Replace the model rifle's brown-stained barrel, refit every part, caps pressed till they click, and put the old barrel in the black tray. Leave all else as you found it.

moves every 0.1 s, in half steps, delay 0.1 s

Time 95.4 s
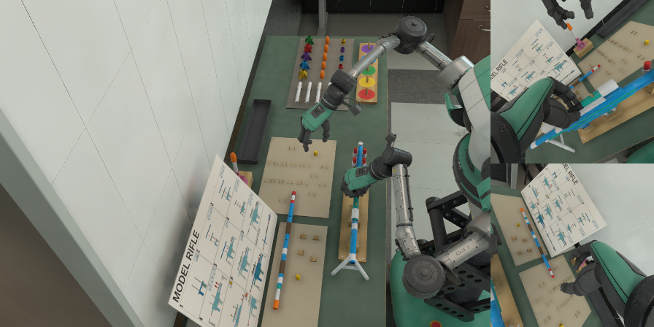C547 R525781523500600500408500461050t514507626i521589628m505555611r490540566l479539560e608736592 L551803484501600500597499476011t515469624i523442625m506443626r491460561l480462557e577777396

Ri495512497m501494473
Rt500493498m501498492
Rm500500497
hold
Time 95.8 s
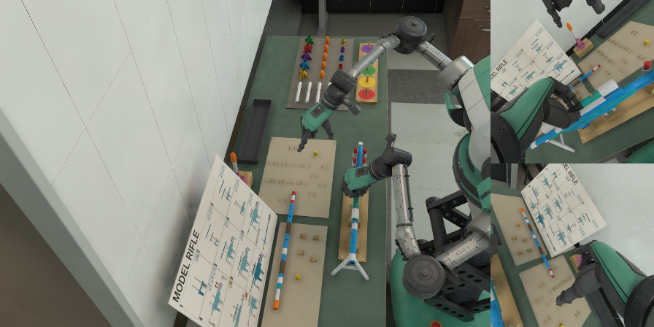C547 R525781523499600500408500461071t515488623i515604624m506543577r490540566l479539560e608736592 L551803484501600500597499476011t515469624i523442625m506443626r491460561l480462557e577777396

hold
R496514501500504500500t500505501i500495501m500500499 L500502500t500494499i500502499m500503499l500501501
R488530499500510500500t500511502i500489501 Lt501500500i500501500m500501500l500500501
R480554497500518498500t500512501i500489500e483500486 Lt500501500i500499500m500499500l500499500
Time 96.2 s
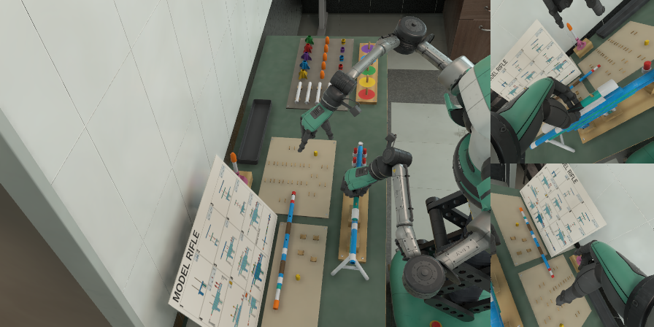C547 R525783523500600500407500462066t515491624i515599626m506544574r490540566l479539560e608736592 L551803484501600500597499476012t515470625i523442625m506443626r491460561l480463557e577777396

R472568495500522500500t500513500i500493499 L500496500t500501500i500498500m500498500l500499499
R468580495500524500500t500510500i500492500 L500476500t500501500i500497500m500497500
R468584495500526500500t500511500i500488500 L499454498t500502500i500497500m500497500
R468586497500528500500t500512500i500489500 L488448489t500508499i500491500m500489499r500500502l500500501e495472497
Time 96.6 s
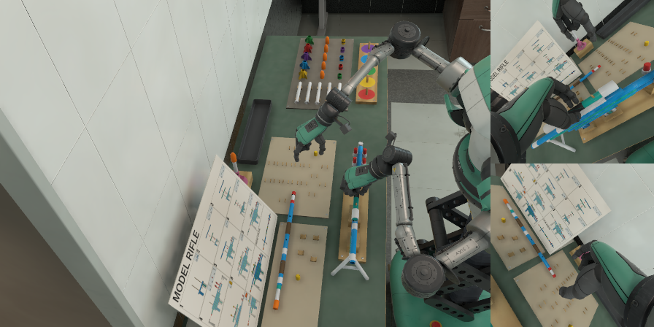C547 R519797522501600500403501477044t515506624i515587626m506544574r490540566l479539560e603738589 L551800484501600500597499476016t515472625i523440625m506440626r490460560l479462556e577776396

R468586497500528502500t500511500i500490500 L476458480t500508499i500489500m500488499l500500502
R468584495500526502500t500510500i500495500 L469476474500498500500t500505500
R469584493500526500500t500502500i500495500 L467496474r500500502
R468584495500526500500t500502500 L453514462l500499501
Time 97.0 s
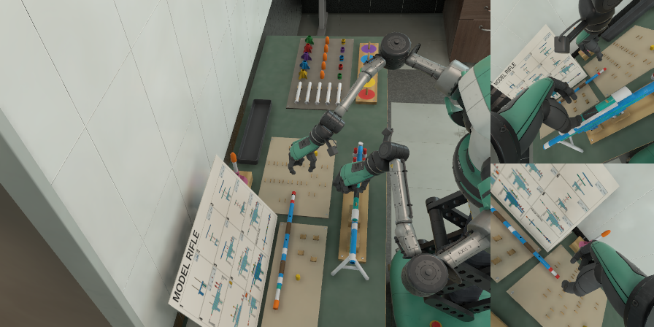C547 R512814522501600500400501496025t515519625i515575626m506544574r490540566l479539560e595743583 L547793480501600500597499477035t515479624i523429625m506428625r491460562l479462558e577772395

R468586495500528500500i500496499 L436526448500498500500r500500502
R470586495501528502500t501507499i501492499m500500498r500500499l500501499 L425540437r500500502l500499501
R471584493501526502500t500501500i500498500m500499500r500500501l501500500 L423550436500498502500
R476580496500520502500t500501500i499502500m500500501r500500501e475540457 L423558436500496502500r499500502
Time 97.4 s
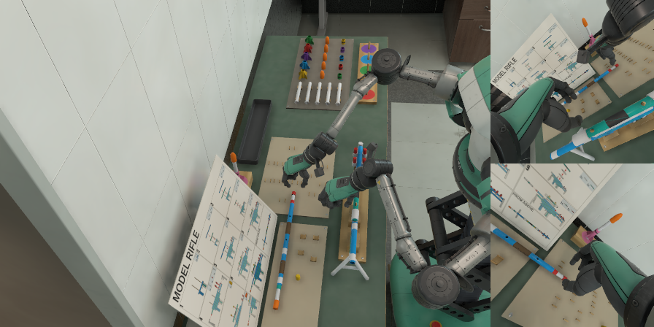C547 R506832521501600500401501515019t515522624i516569625m506544573r490540565l478539559e588752574 L534799470501600500597499478036t515479625i523428625m506428625r491460565l479461559e581774387

R484570498500512500500 L424562439
R492552500500506500500 L424562439500498502500
R498534500 L426560439500498502500e516506485
R500518500 L426560437500496502500
